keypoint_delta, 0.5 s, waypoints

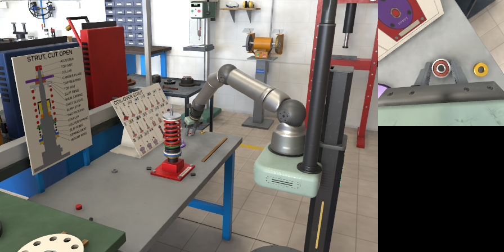R 2 747 1952, -23 91 34, 83 0 56, 41. Base. Camera 1483, 0 34 94, 100 1 0

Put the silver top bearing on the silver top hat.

R499474495533500523467501478 B500500500
